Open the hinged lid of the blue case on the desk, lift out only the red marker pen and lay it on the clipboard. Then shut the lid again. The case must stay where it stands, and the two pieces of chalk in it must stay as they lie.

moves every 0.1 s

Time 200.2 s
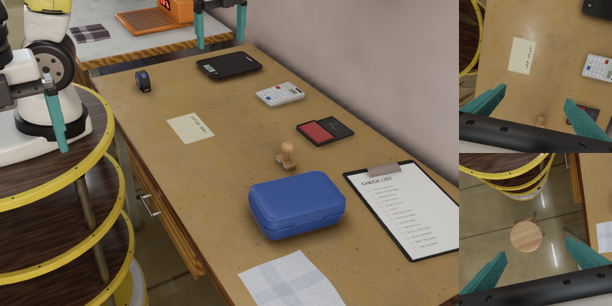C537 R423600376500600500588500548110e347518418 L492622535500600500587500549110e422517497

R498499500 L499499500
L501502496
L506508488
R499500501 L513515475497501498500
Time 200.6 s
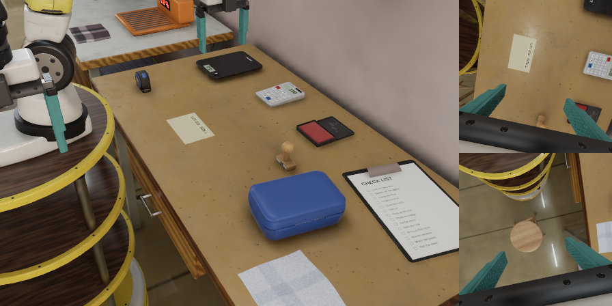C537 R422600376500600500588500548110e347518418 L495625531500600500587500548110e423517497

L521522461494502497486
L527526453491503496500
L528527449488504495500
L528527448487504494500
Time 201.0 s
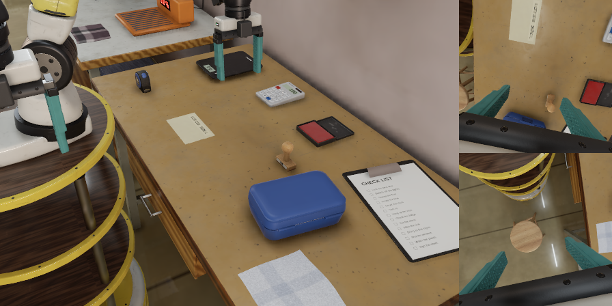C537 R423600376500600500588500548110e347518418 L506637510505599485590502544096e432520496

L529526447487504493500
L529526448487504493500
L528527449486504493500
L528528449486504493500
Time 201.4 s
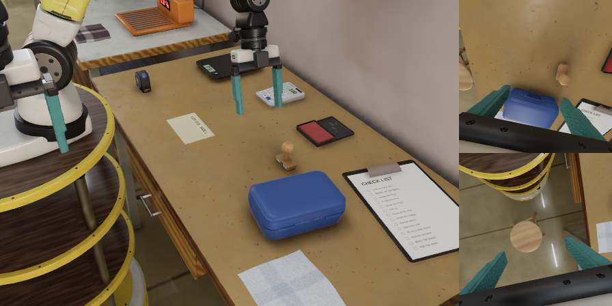C537 R423600376500600500588500548110e347518418 L519649487512593466593502538096e444527497

L527530450487504493500
L525532454488503494500
L523533460491503495500
L516530471494502496500
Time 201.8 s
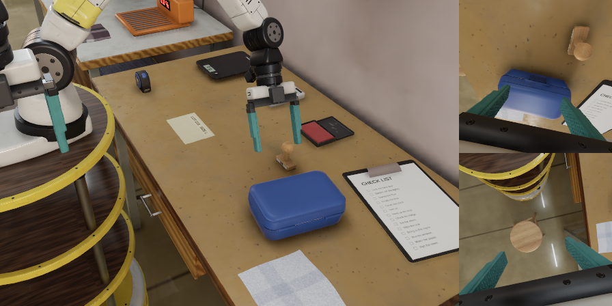C537 R423600376500600500588500548110e347518418 L530664467516586452595501533096e458538500

L509523484
L503513495
hold
hold
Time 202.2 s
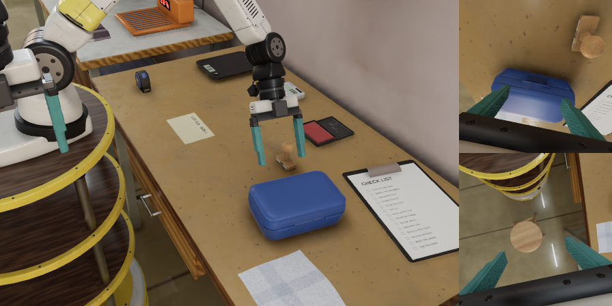C537 R423600376500600500588500548110e346518418 L532669465517585450595500533096e463543501

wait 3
L498498501
hold
hold
L499500501499500500490
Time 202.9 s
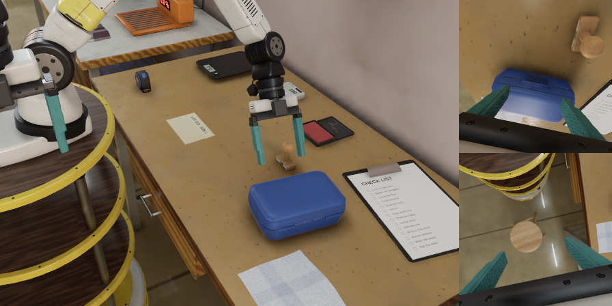C537 R423600376500600500588500548110e347518418 L531669465518585450594500533096e463543502

L499507501
L498515500500499500500
L499521498
L499525497500499500500
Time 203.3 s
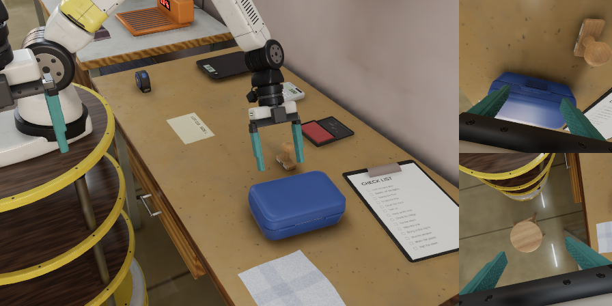C537 R423600376500600500588500548110e347518418 L531673465518585450594500533095e466547503

L500522496
L501516495
L501510496
L500505497500500500478
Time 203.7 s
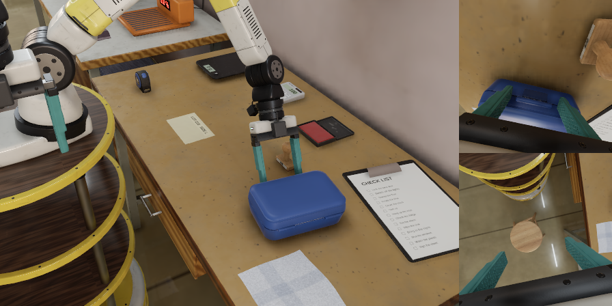C537 R423600376500600500588500548110e346518418 L532683463518585450594501534086e471552505

L499501498
hold
hold
L499499500
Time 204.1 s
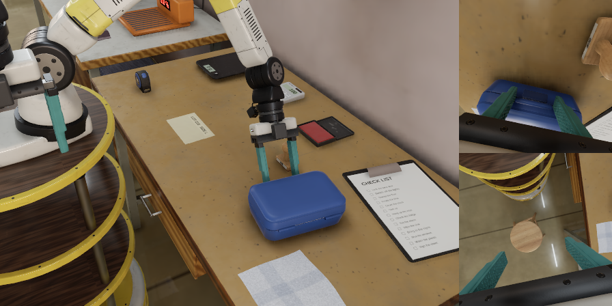C537 R423600376500600500588500548110e347518418 L532683462518585450594501534070e471553504

L499494500
L499487500
L500475498
L501465494
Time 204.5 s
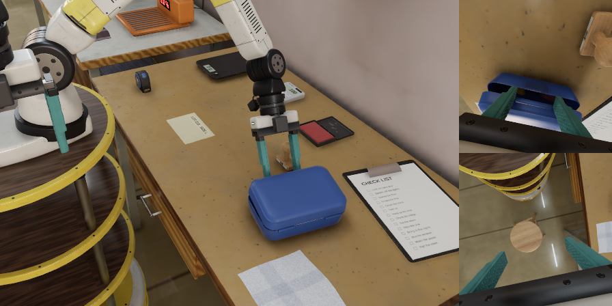C537 R423600376500600500588500548110e347518418 L533676461518585450594500534070e468549503

L504457487
L507454479501500500500
L510456471505500501500
L512461465509500504500
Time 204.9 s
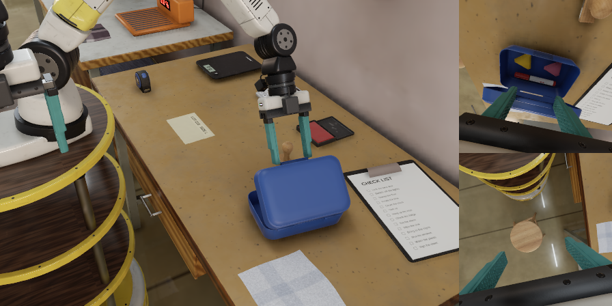C537 R423600376500600500588500548110e347518418 L536657451517587454594500534070e461539492

L512470462516500507500e498496453
L512478463522500508500
L512485465526500509500
L512489466527500510500
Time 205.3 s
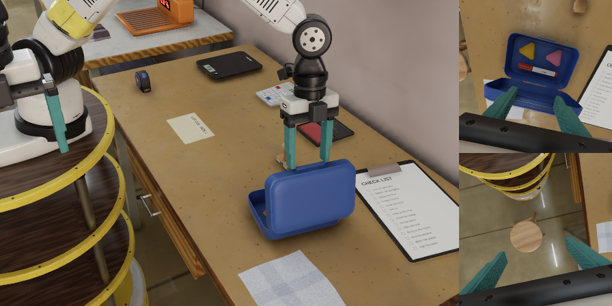C537 R423600376500600500588500548110e347518418 L541649437506598480594501534070e462540470

L512494469526500509500
L511498471524500508500
L508501476521500507500
L505502481517501505500
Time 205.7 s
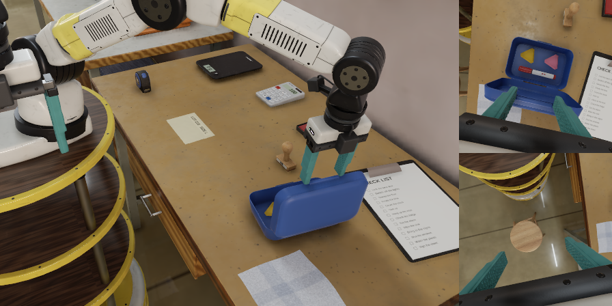C537 R423600376500600500588500548110e346518418 L547647423493598519594500535069e471561446

L502502488511501503500
L501502493506500502500
L500501497503500501500
L498501500
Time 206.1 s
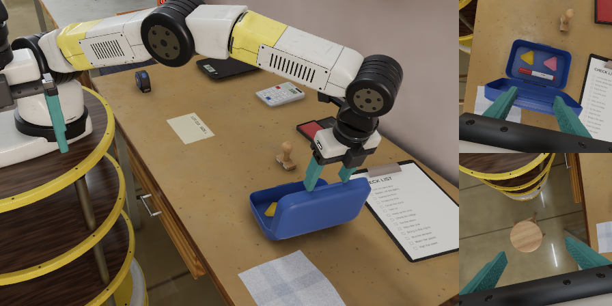C537 R423600376500600500588500548110e346518418 L548648420490596527594500534069e475575439

hold
hold
L499501501500500500517
hold
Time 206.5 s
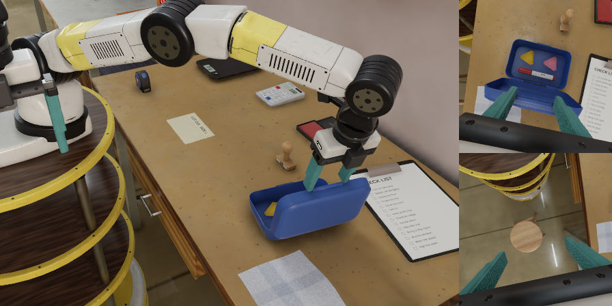C537 R423600376500600500588500548110e346518418 L548648420490596527594500534069e475575439

L498501501
hold
hold
hold
L498499502
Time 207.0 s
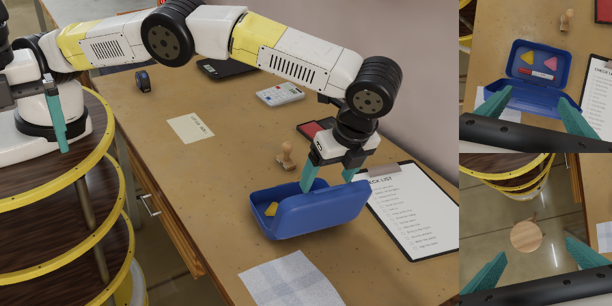C537 R423600376500600500588500548110e346518418 L548648420490596527594500534086e475575439

L495499509499497498500
L492501516498493496460
L491507519495484492460
L492516519492475487460
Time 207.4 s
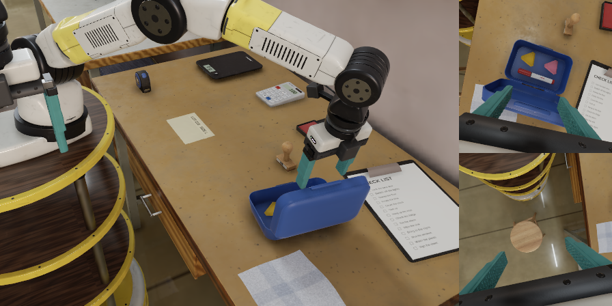C537 R422600376500600500588500548110e346518418 L546649425493597522589496546086e470563443

L494520518491470484500
L495515513491469483460
L496516512491469483480
L496517512490469483500
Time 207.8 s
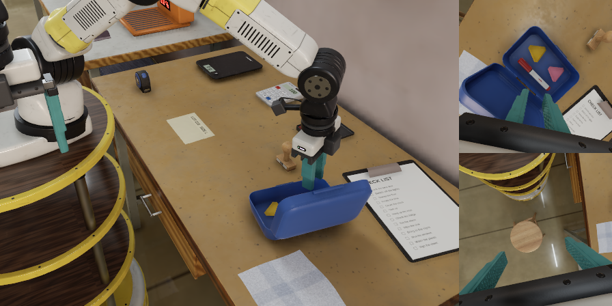C537 R423600376500600500588500548110e346518418 L544658432510599510556486582028e462549447

L497517511490469483500
L498518510491469483500
L499519509491469483500
L499520508491470484500
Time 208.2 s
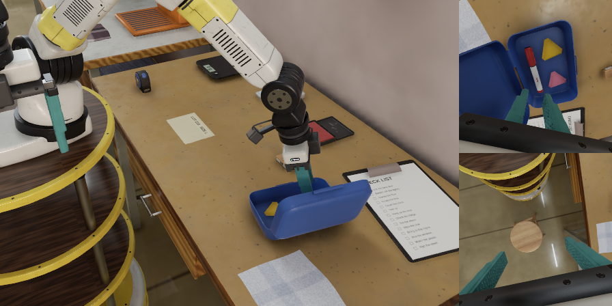C537 R423600376500600500588500548110e347518418 L543665436529596505515490598028e455544443

L500520507491471484500
L500521505492473485500
L500520502494481489500
L500517499497490494500
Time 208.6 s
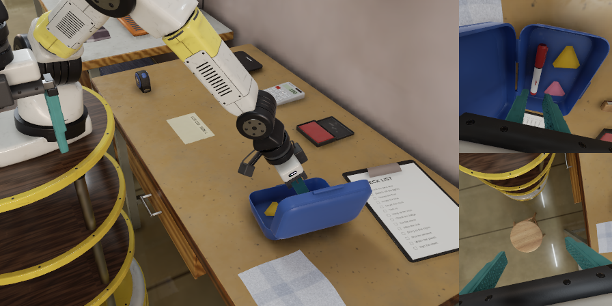C537 R423600376500600500588500548110e347518418 L544676438547588510471505595028e453550432

L500509499499496497500
L499502499500499499500
hold
hold
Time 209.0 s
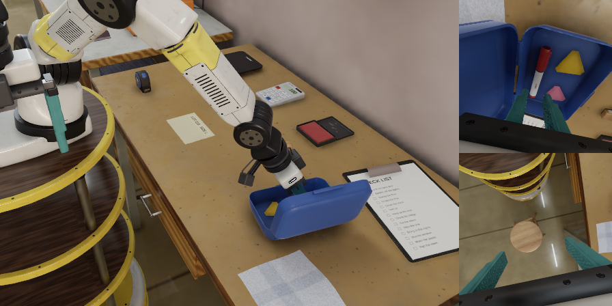C537 R423600376500600500588500548110e346518418 L544679438549587511467507594028e453553429

L501508499
L503518498500501500500
L502523498
L500523499
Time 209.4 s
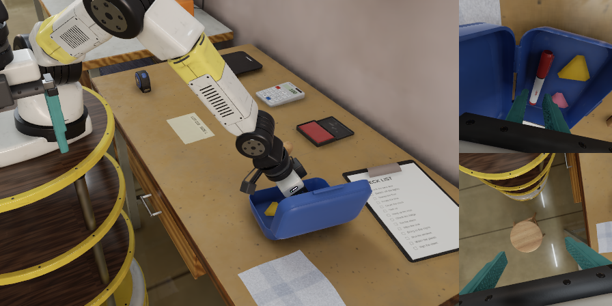C537 R423600376500600500588500548110e346518418 L545684437549587511468507594028e456557428

L499517499
L499510501
L499504501
hold
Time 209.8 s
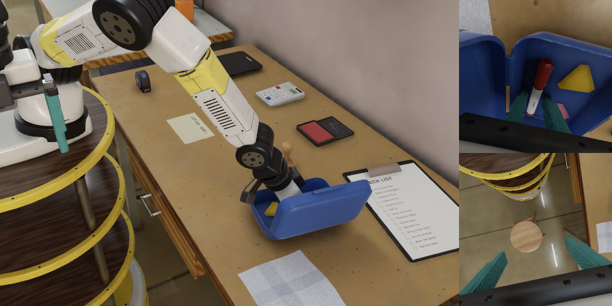C537 R423600376500600500588500548110e346518418 L545691437549587511468507594028e459561428

hold
L498498500500501500471
hold
hold
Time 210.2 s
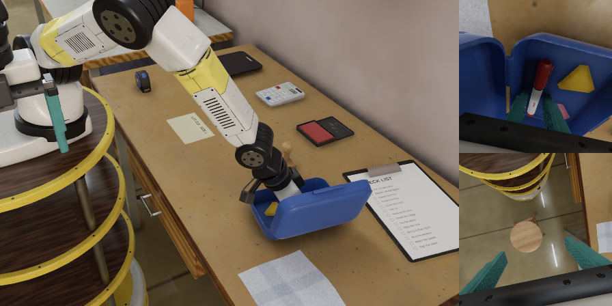C537 R423600376500600500588500548110e346518418 L545691437549587510469507595028e459561428

hold
hold
hold
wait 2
L500493502
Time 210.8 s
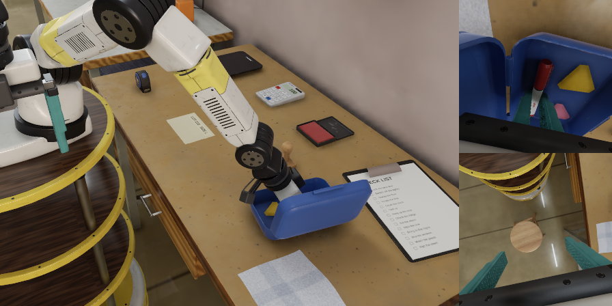C537 R423600376500600500588500548110e346518418 L545691437549587510469507595015e459561428

L502484505
L508472511
L515464516
L528464521501502500500
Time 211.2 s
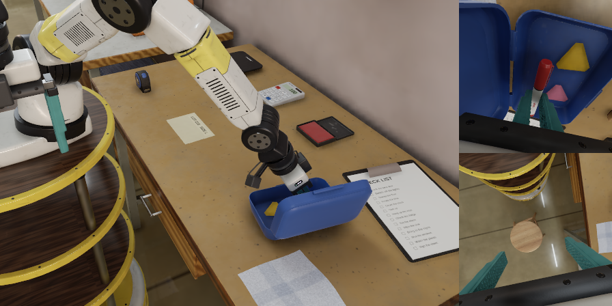C537 R423600376500600500588500548110e346518418 L549681441549587510469507595015e458554433

L540468524501506500500
L549477524501509500500
L553487524502511500500
L554496522502511499500
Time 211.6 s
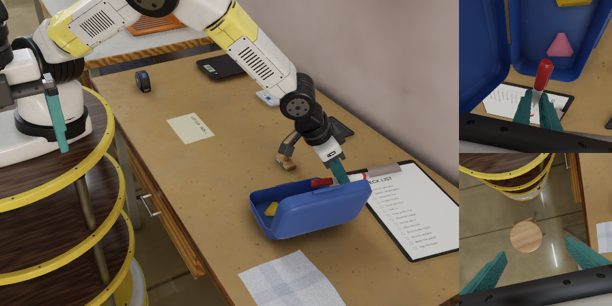C537 R423600376500600500588500548110e346518418 L570671451549587507480504598015e468555448

L555502521502511499500
L555508520502512499500
L553513519501512499500
L549518517501509499500
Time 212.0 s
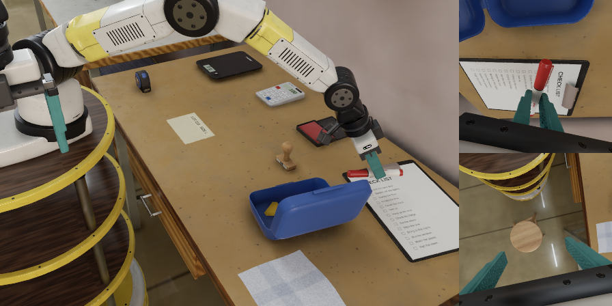C537 R423600376500600500588500548110e346518418 L594674460550587501497500600016e483572463

R498499500 L543521515500505499500
L528520509
L514515505500501499500
L505507501
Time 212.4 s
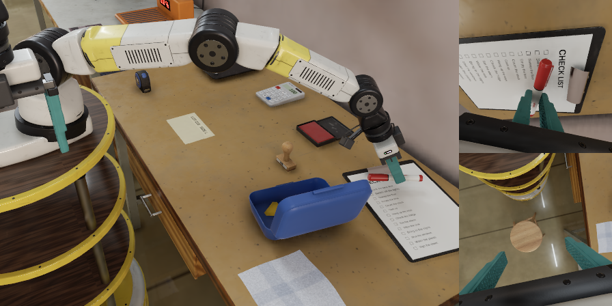C537 R423600376500600500588500548110e346518418 L608683465550587499502500600016e490594470

hold
hold
hold
L499499500
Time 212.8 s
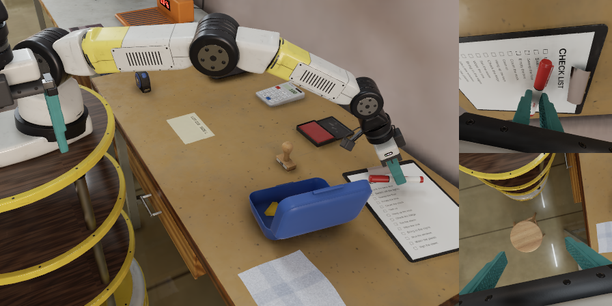C537 R423600376500600500588500548110e346518418 L608683465550586499502500600016e490595470

L499500500
L498505500
L498510499
L499514499
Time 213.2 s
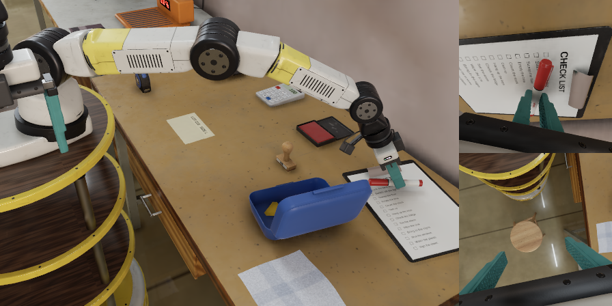C537 R423600376500600500588500548110e346518418 L608687465550587499502500600016e491597470

L499514500
L498510500
L498505500499500500515
L498501500
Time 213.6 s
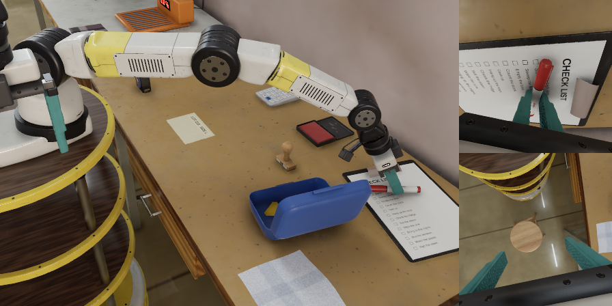C537 R423600376500600500588500548110e346518418 L608691465550587498502501600016e491601470

hold
hold
hold
hold
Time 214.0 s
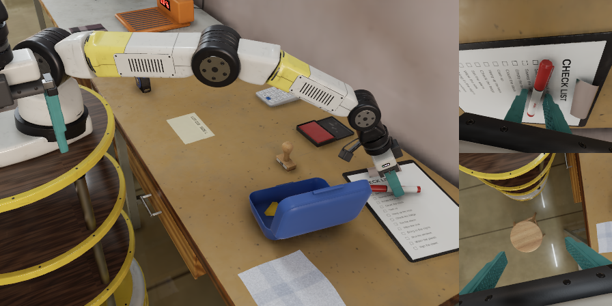C537 R423600376500600500588500548110e346518418 L608691465550587498502501600031e491601471

hold
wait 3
L496489498
L492478495500500500540
L487463491500500500540
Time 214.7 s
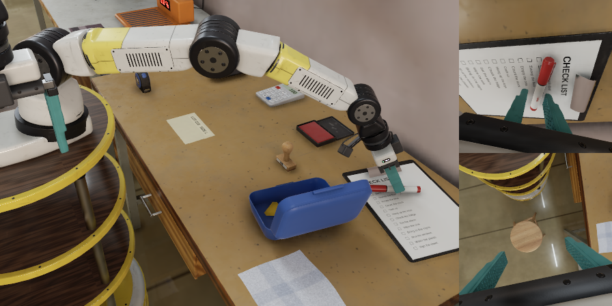C537 R423600376500600500588500548110e346518418 L606685463550587498502501600031e490596469

L483452487500500500540
L479446483501501500540
L476447481501502502540
L472451478504509506540
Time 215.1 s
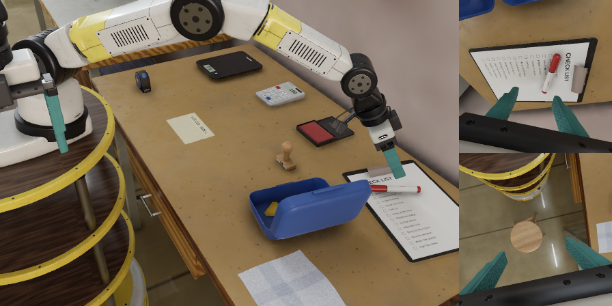C537 R423600376500600500588500548110e346518418 L597663455549587498506499600071e483573465

L469456476507517510528
L467462475509523513500e491486493
L467468476511526515500
L466473474512528516500
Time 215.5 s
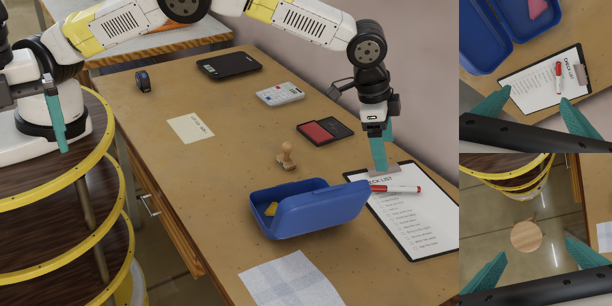C537 R423600376500600500588500548110e346518418 L584647444531595497541489591092e478563462

L464477474512528516500
L461482473511528516500
L460485472511528516500
L460489472512528516500
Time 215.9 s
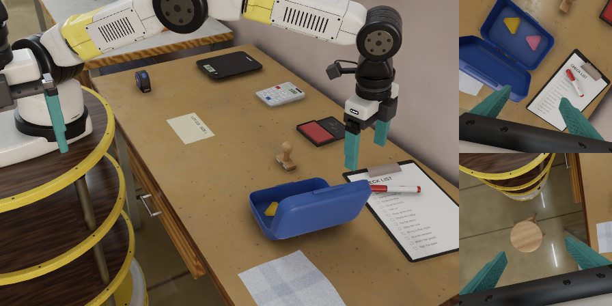C537 R423600376500600500588500548110e346518418 L570640434511599504573489568092e478566456

L459494472512527516500
L458498471510524514500
L460500471508519511500
L468501478505511507500
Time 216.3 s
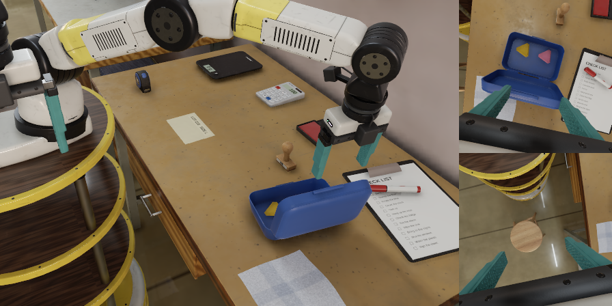C537 R423600376500600500588500548110e346518418 L552639420495598519594498535092e476570445

L479502487502505504500
L490501495
L496500498
hold
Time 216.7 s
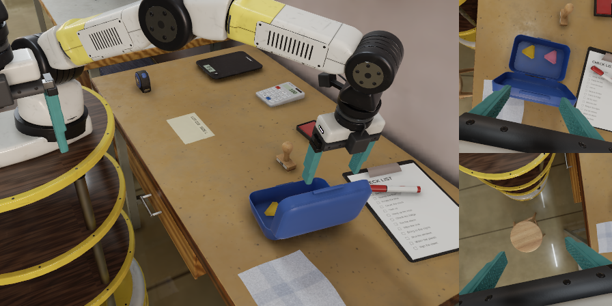C537 R423600376500600500588500548110e346518418 L549640417493598520595500532092e474569443

hold
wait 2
L498500501
hold
hold
